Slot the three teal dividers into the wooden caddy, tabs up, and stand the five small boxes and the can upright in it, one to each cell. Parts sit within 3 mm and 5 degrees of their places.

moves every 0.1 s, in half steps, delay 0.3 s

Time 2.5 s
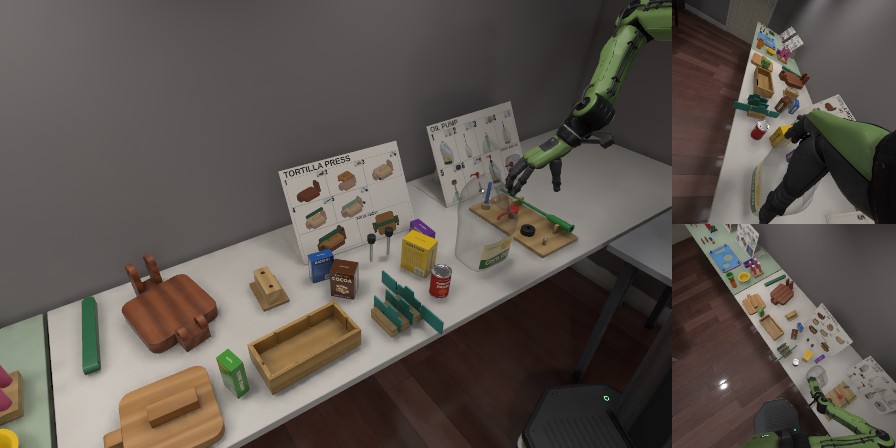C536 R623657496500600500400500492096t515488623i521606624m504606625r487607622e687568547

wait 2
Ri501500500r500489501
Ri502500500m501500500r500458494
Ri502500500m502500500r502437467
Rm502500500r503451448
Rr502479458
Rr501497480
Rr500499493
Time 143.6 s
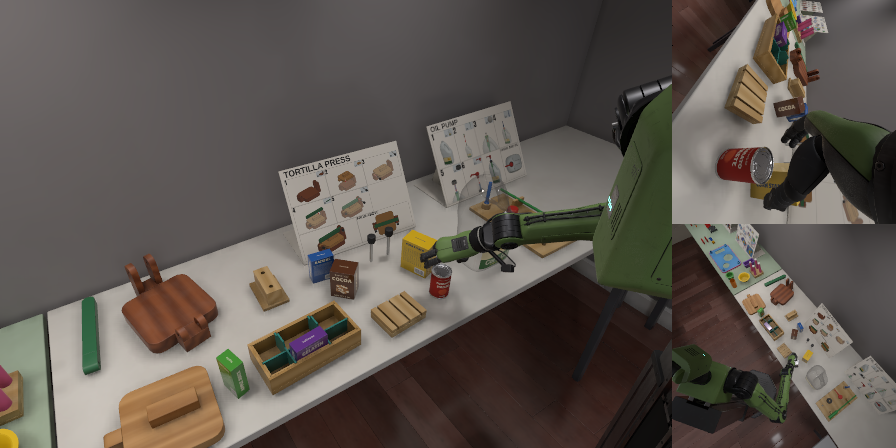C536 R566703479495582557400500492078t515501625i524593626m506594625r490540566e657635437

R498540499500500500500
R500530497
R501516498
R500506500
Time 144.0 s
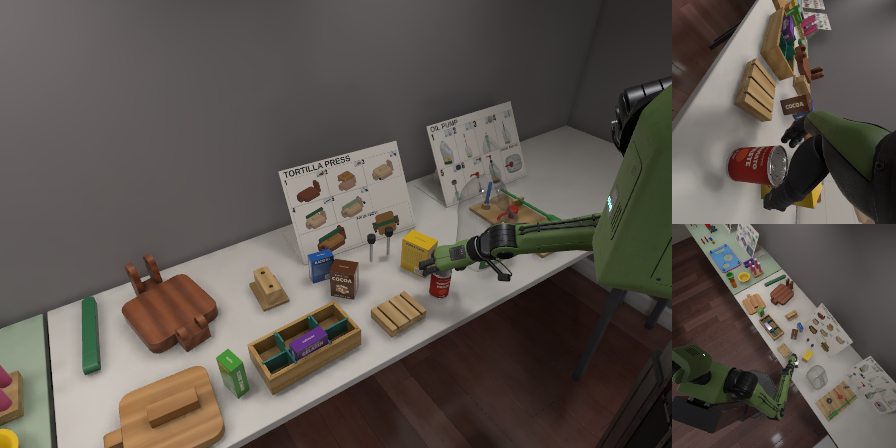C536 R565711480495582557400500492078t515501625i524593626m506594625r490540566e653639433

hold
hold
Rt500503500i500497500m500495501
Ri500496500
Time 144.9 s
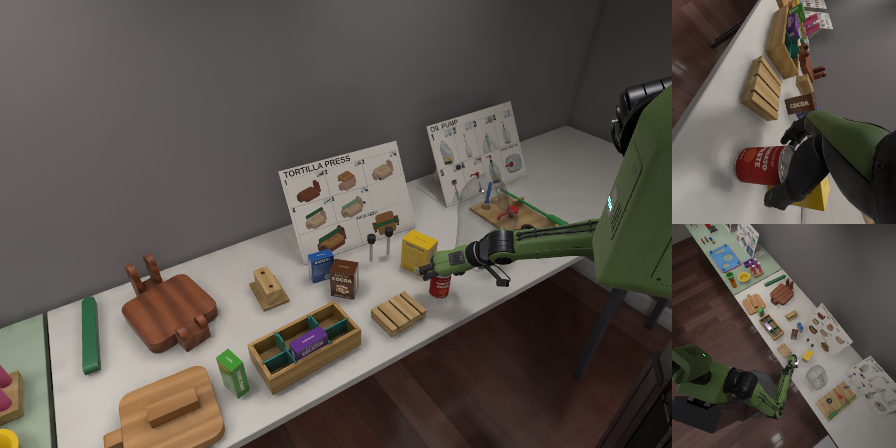C536 R565714480495582557400500492070t515504625i524589626m506588626r490540566e652640432

Rt500503500i500496500m500495500
Rt500503500i500496500m500495500
Rt500504500i500495500m500494500
Ri500495500m500494500
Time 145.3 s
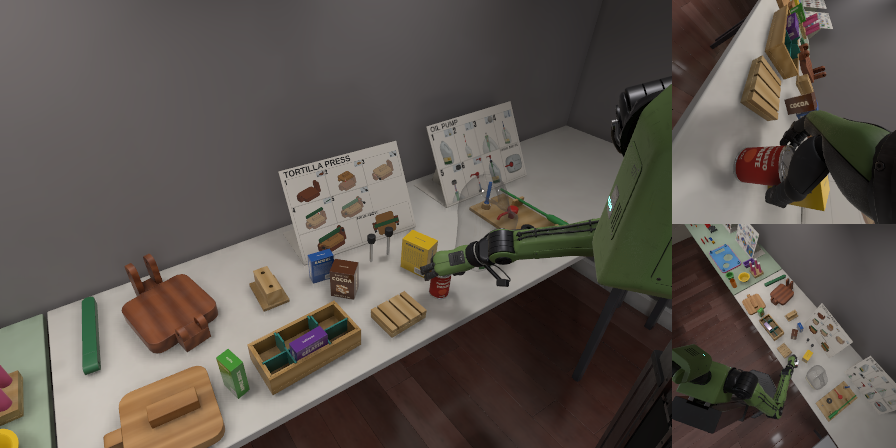C536 R565714480495582557400500492061t515507625i524584626m506582626r490540566e652640432

Rt500504500i500495500m500499500
Rt500499500i500494500
Rt500500499i500499500m500498500
Rt501514499i499494499m500491498r500500499
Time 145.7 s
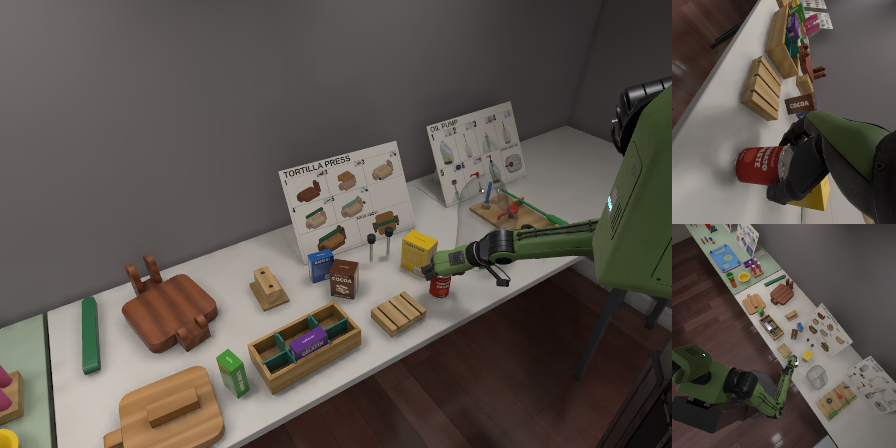C536 R565713480495582557400500492051t515511625i524578626m506576626r490540566e652640432

Rt502530495i499488497m500485495r500500497
Rt503539491i498482496m500482494
Rm500482494r500500497
Rt504539489i498481495m499480493r500500497
hold
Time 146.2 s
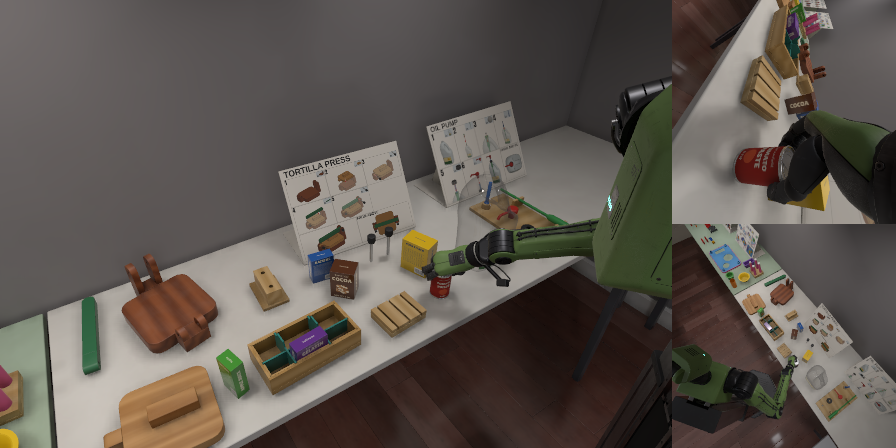C536 R565714480496582557400500492048t515512624i524575625m506574625r490540564e652640432

Rr500500497
R500498500
R500486500r500501497
R497474500
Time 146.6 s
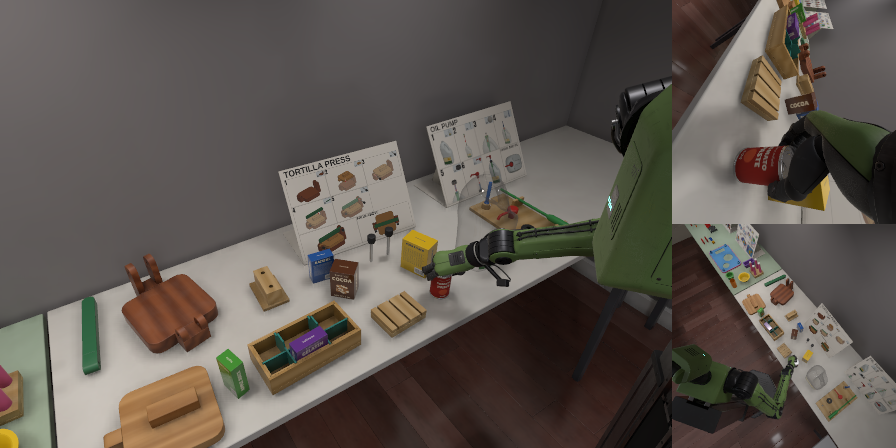C536 R566714480496582557400500492047t515513624i524575625m506574625r490540561e652640432

R490456497
R480442489t502538489i498480495r500501499
R461426478500500503500
R444416467
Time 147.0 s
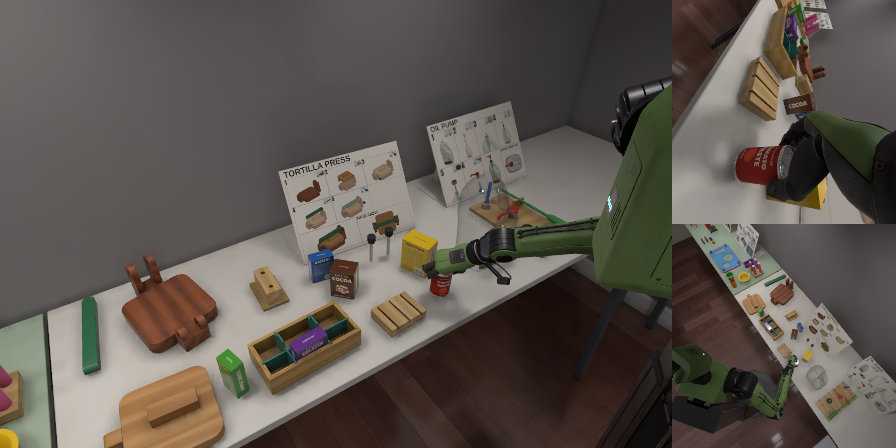C536 R565710479496582557400500492047t516513624i523576625m505574625r490541557e654638434

R435404459502500504500r500501499
R439400455502500504500
R453406459
R467418465500500503500
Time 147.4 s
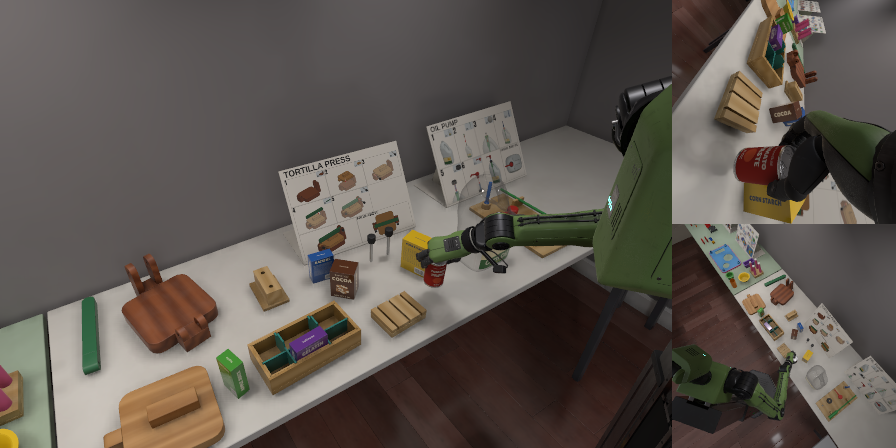C536 R557695475495582557400499492047t516513624i523576625m505574625r490542556e652639434

R479440475500500503500
R488460483
R494480492t501538490
hold
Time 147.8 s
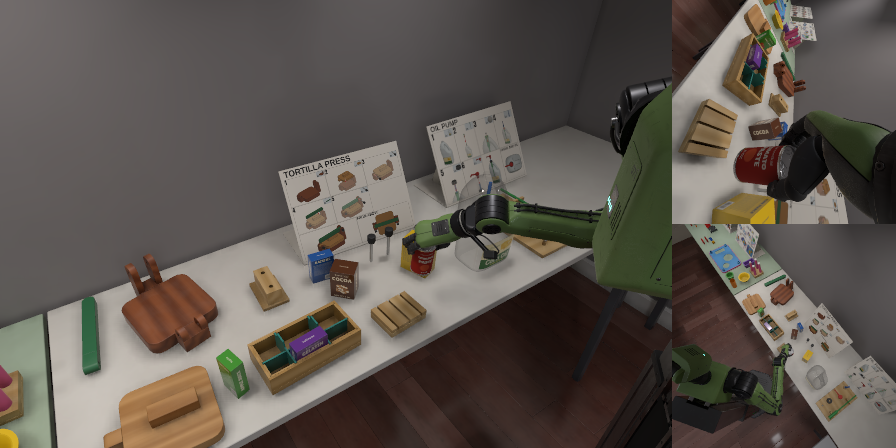C536 R547676467493581558400496492047t516513624i523576625m505574625r490543556e646643431

hold
R501500498
hold
hold
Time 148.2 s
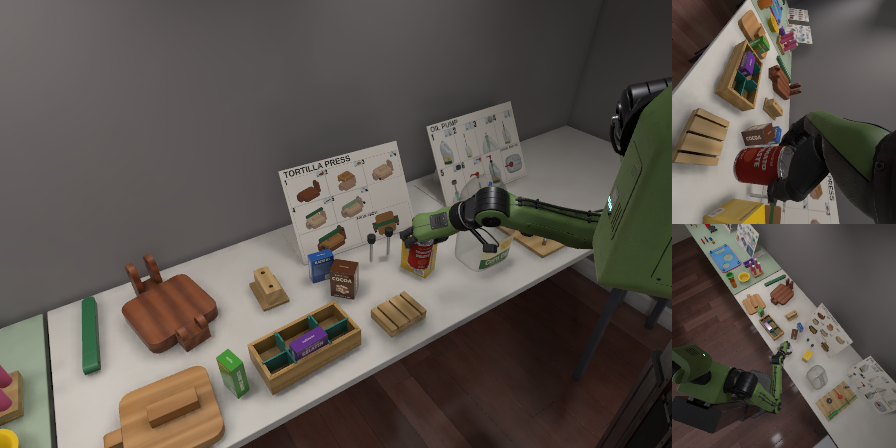C536 R546673465492581558400496492047t515513624i523575625m505574625r490543556e645643431

B503500504
B513500516
B528501531
B542501541
R486504501 B552501548
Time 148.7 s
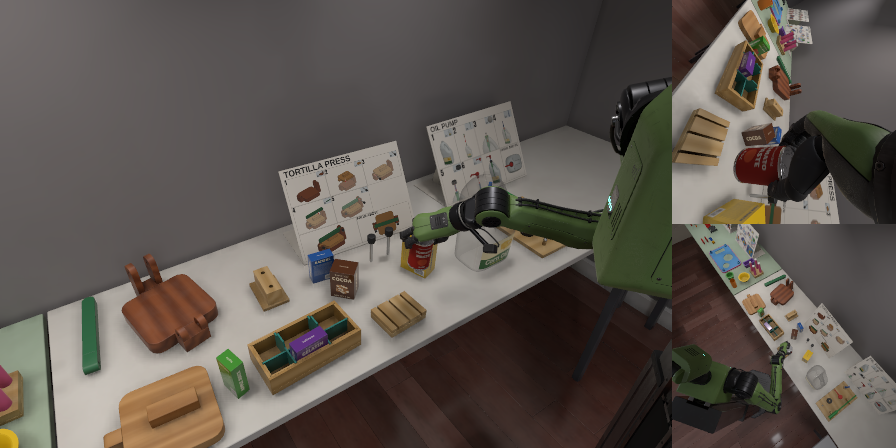C536 R545673464491581558400496491047t515513624i523575625m505574625r490543556e642643432

R490502500 B558502558
B559502564
B557502563
B552501557
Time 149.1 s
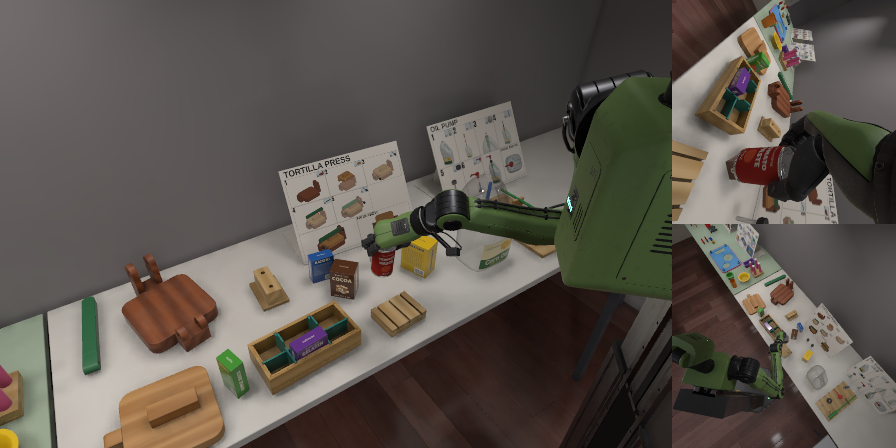C536 R511673457483581556403496476047t515513624i523575625m505574625r490543556e610643440

B542501548
B530500534
B514499517
R513494500
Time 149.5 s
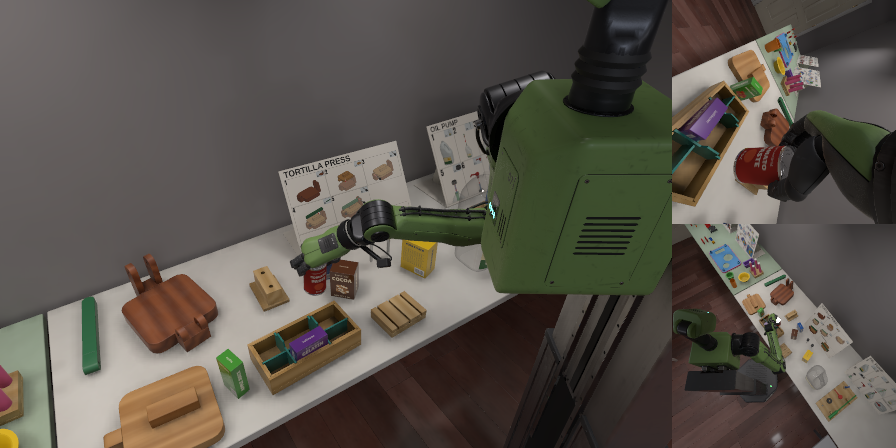C536 R473673442473581552409496459047t515513624i523575625m505574625r490543556e575643443

hold
R507496501
hold
hold
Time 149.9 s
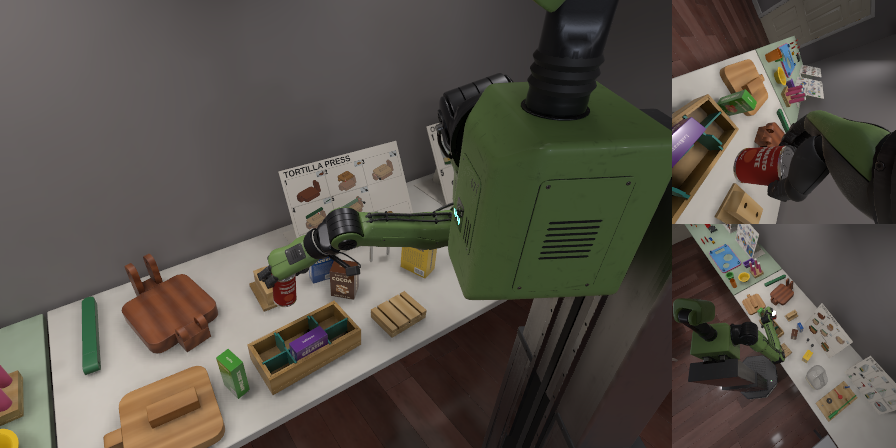C536 R465673438471581551411496455047t515513624i523575625m505574625r490543556e570643443

hold
hold
Rt501538490
hold
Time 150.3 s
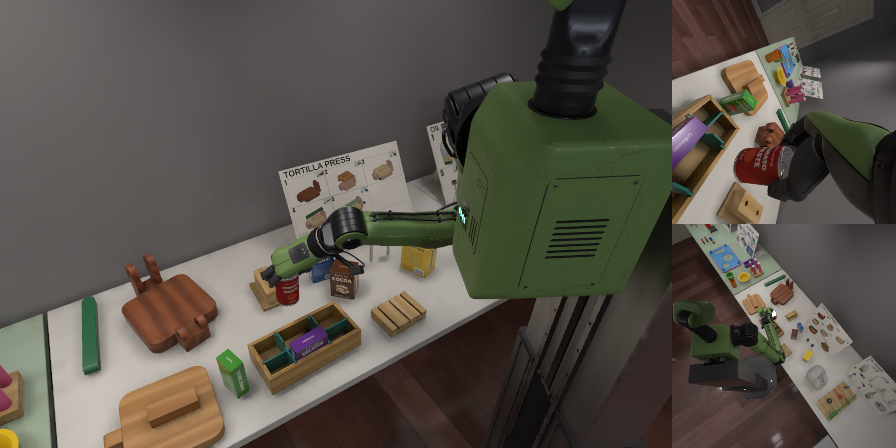C536 R464673437471581551411496455047t515513624i523575625m505574625r490543556e569643443

hold
B500500500
hold
hold
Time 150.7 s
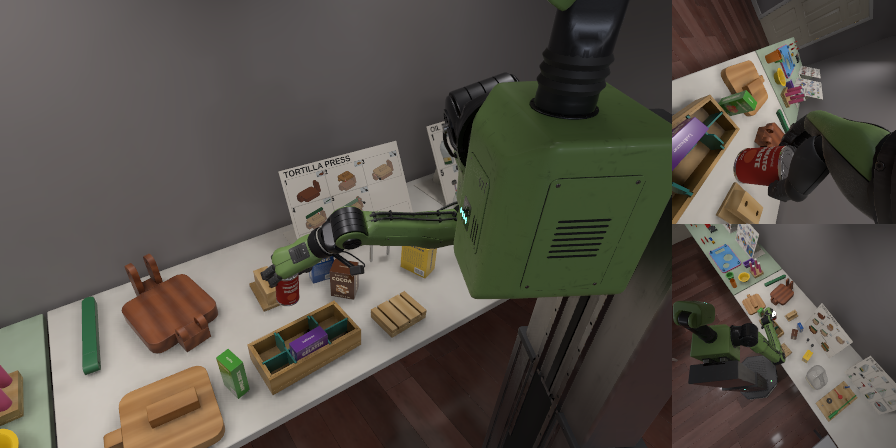C536 R465673437471581551411496455047t514513624i523575625m505574625r490543556e569643443

hold
R492508494
R484518484500498500500
R475532471501494498500
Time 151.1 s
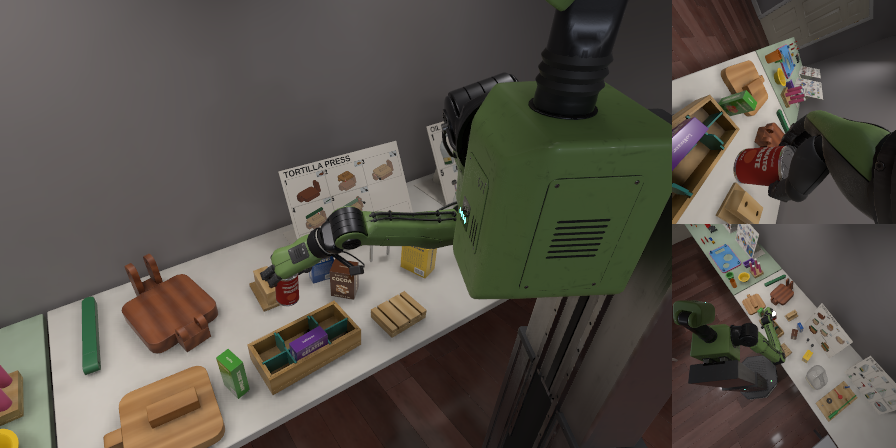C536 R465673437471581551411496455047t514513624i523575625m505574625r490543556e569643443

R466542459500492497500
R456548446500490497500
R457548439498488499500
R468544448498490499500
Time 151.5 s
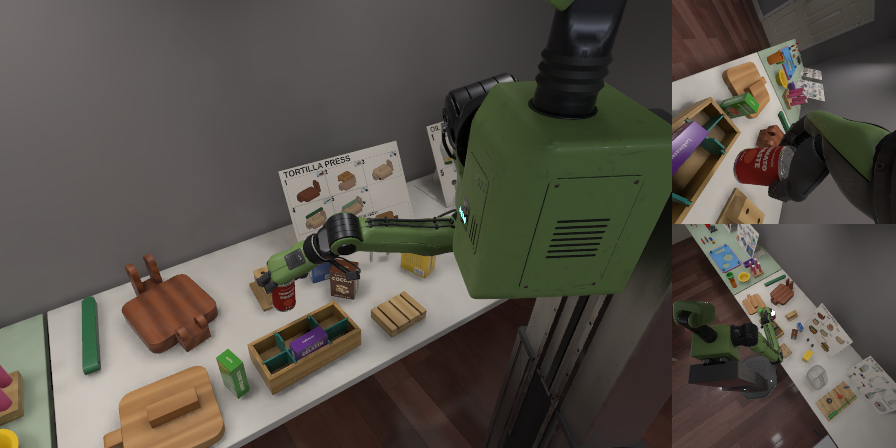C536 R461678434470581550412497452047t514513624i523575625m505574625r490543556e566648434

R482540465498494499500
R491532482
R498526493
R501514496
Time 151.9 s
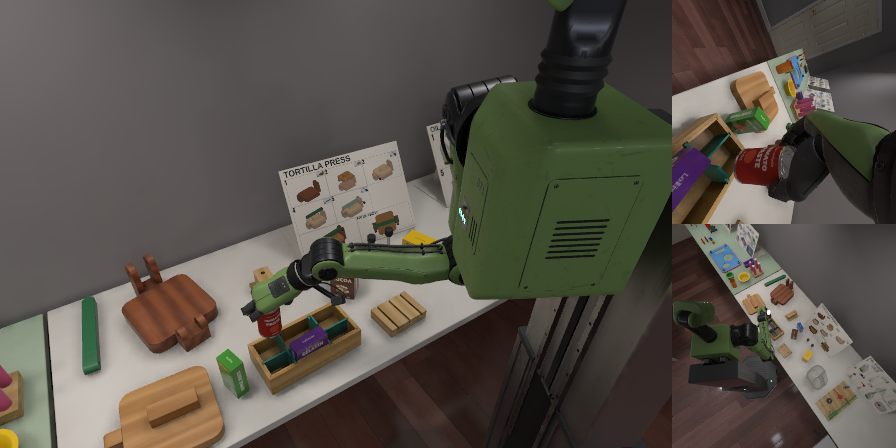C536 R453687423468582547416498446047t514513624i523575625m505574625r490543556e560651421

R503506497500500500500
hold
hold
hold
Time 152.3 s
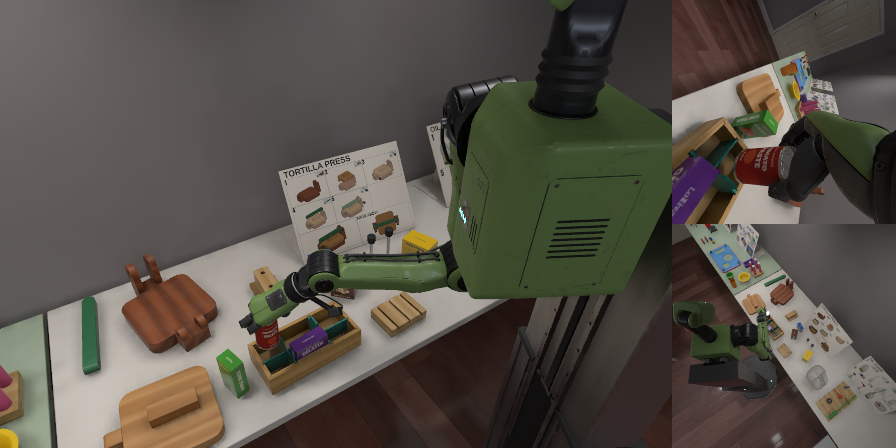C536 R452692422468583546416498446047t514513624i523575625m505574625r490543556e559651419

Rt503538490
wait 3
R498500499
R498504499
R498508499
R500514500500500500500
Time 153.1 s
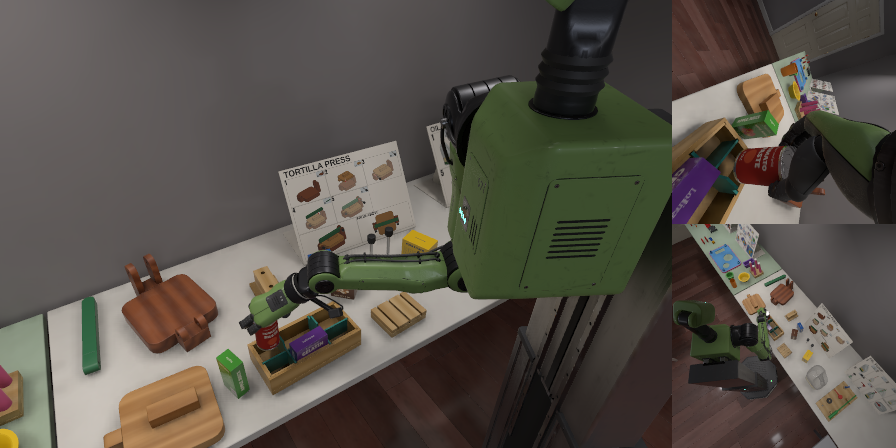C536 R452692422468583546416498446047t514513624i523575625m505574625r490543556e559651419

R500516500
R500516500
R500518500
R501518498
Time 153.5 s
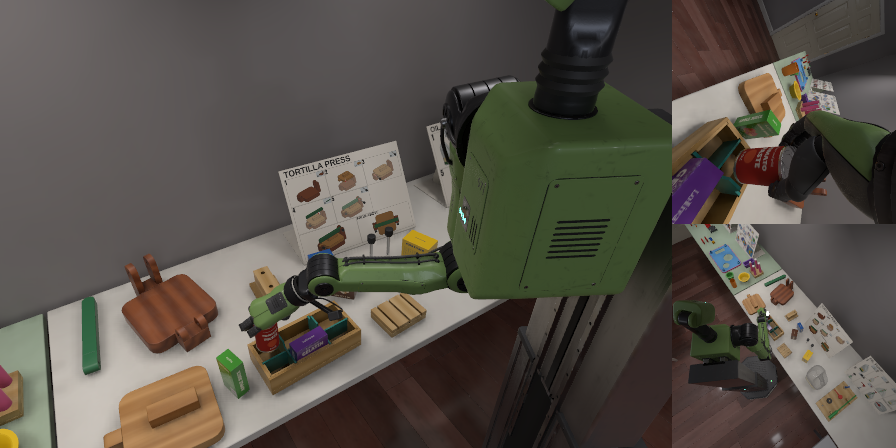C536 R452695422467583546416497445047t514513624i523575625m505574625r490543556e559651419

R501514498
R503508500
Rt504538490
R500500500
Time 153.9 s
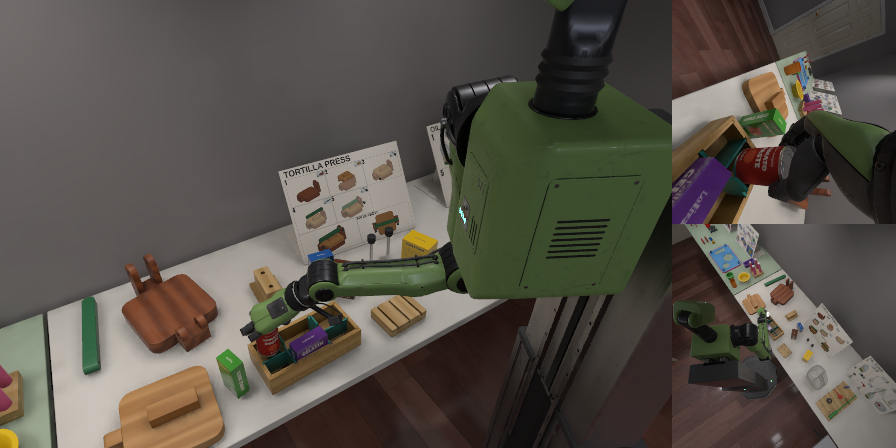C536 R452699422467583546416497445047t514513624i523575625m505574625r490543556e559652419

hold
hold
hold
hold
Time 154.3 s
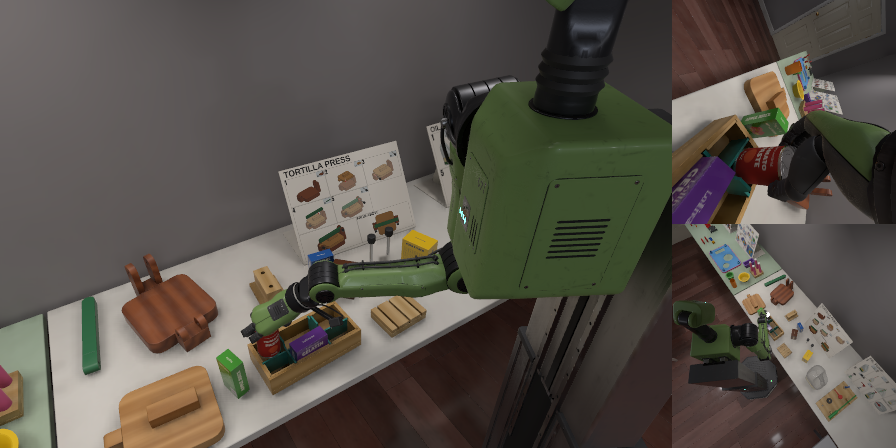C536 R452699422467583546416497445047t515513624i523575625m505574625r490543556e559652419

hold
R500508500498500499500
R500520500498502499500
R500530500
R501532498
R501528498
R501524498500500500500
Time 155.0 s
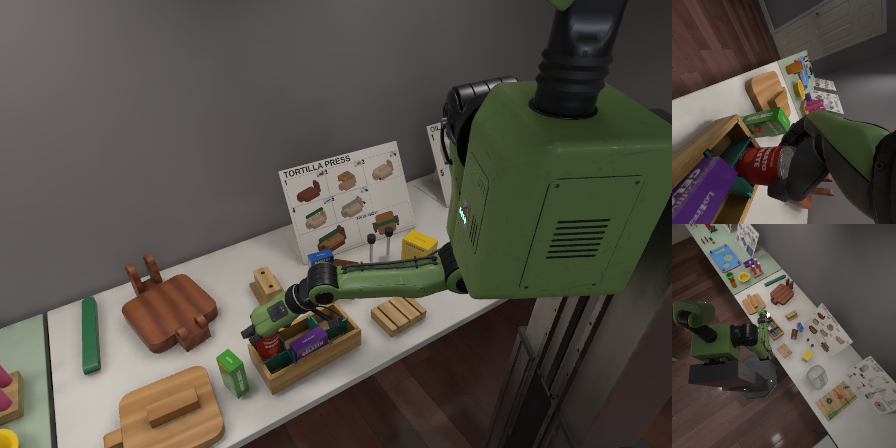C536 R452702422468583546416498446047t515513624i523575625m505574625r490543556e558652418

R500518500
R500512500
hold
hold
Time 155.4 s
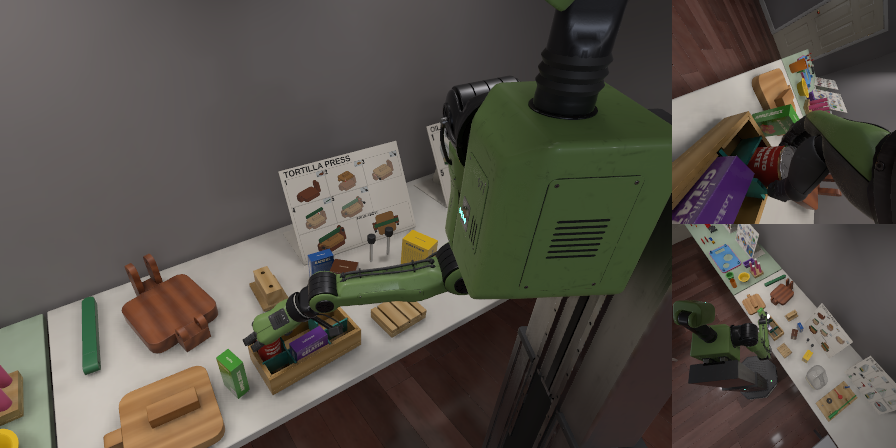C536 R452708422468583545416497446047t515513624i523575625m505574625r490543556e557652418

hold
hold
hold
hold
R503500500
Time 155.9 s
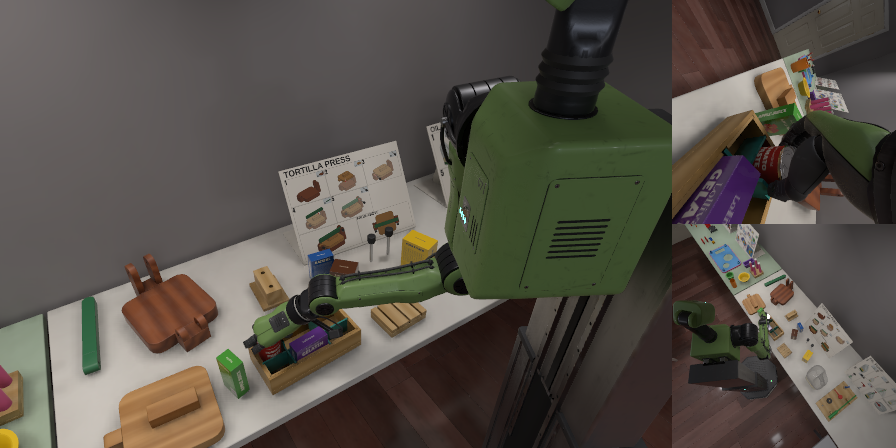C536 R452709422468583545416497446047t515513624i523575625m505574625r490543556e557652418

hold
R503500500
R503500500
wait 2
Rt501530494i499485497m501486496
Rt500510499i500495499m500495499
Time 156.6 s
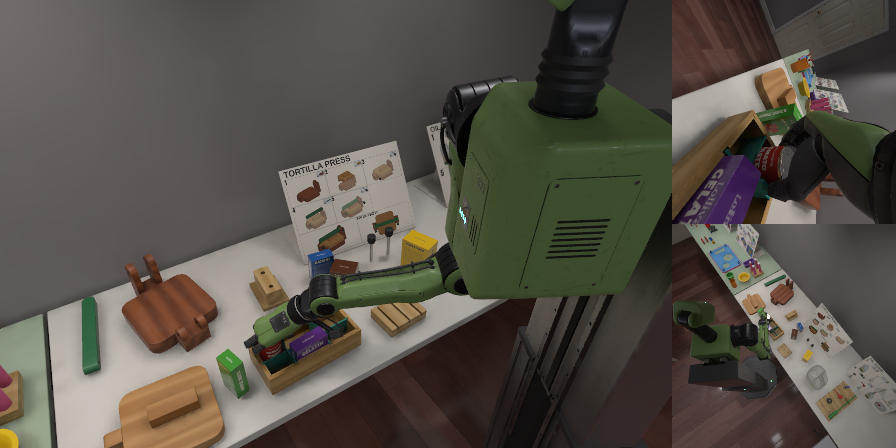C536 R452709422468583545416497446047t515513624i523575625m505574625r490543556e558652418

Rt500499500i500501500m500501500
Rt501498500i499502500m499502500
Rt501497500i499503500m500503500
Rt500497500i500504500m500503500
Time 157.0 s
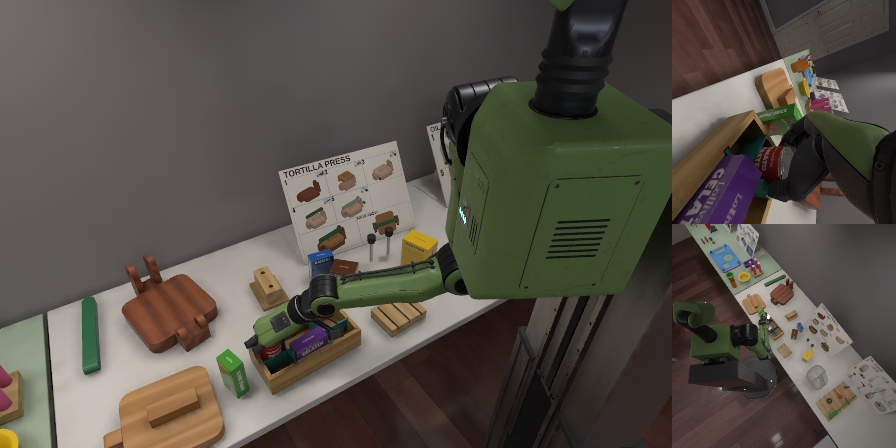C536 R452709422468583545416497446048t514512624i524576625m506575626r490543556e558652418

Rt500495499i500509500m500509499r500498504
Rt500497500i500507500r500499505
Rt500499500i500503500m501505500r500499506
Rt500502500r500499506
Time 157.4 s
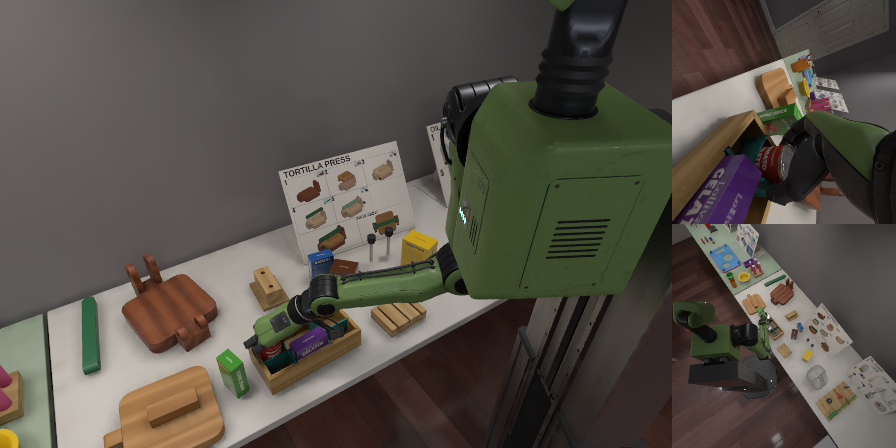C536 R452709422468583545416497446056t515508624i523580625m506579626r490543556e558652418

Rt500502500
Rr500499503
hold
hold
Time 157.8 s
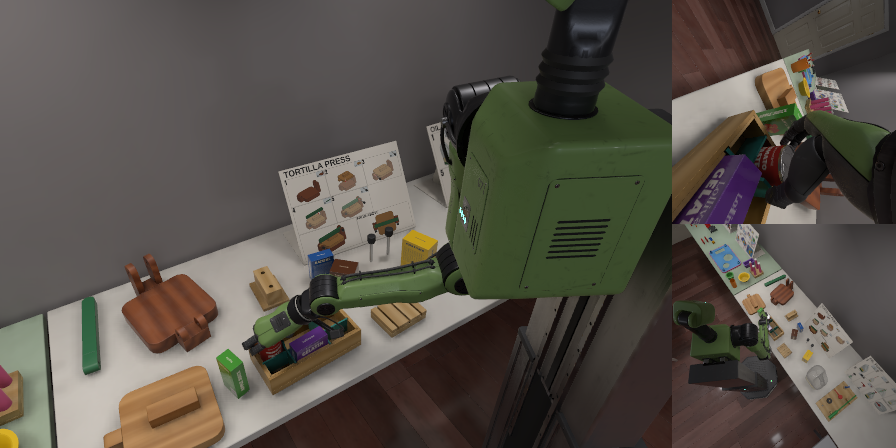C536 R452709422468583545416497446063t515507624i523585625m506586625r490541564e558652418

R500488500
R498474499
R494458498499502502500
R484448497495504503500
R457436498487512513500
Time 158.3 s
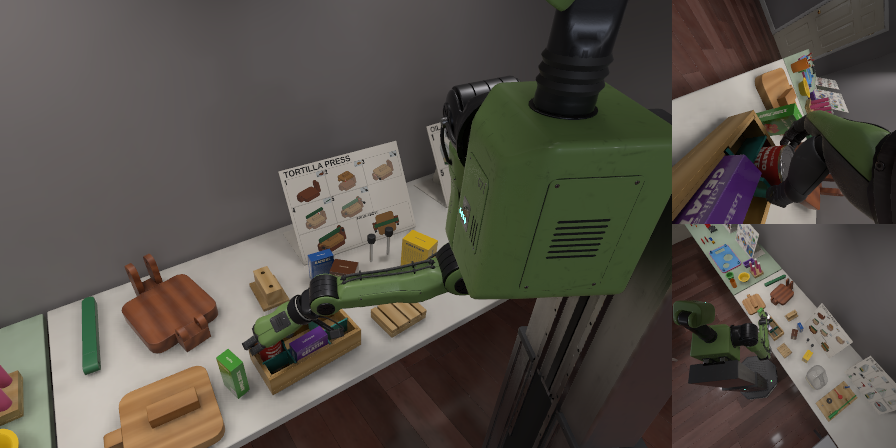C536 R452708422468583545416497446063t515508624i523585625m507585625r490540566e558652418

R432428498478516521500
R414422497473520527500
R411420494469520529500
R423428496471516525500
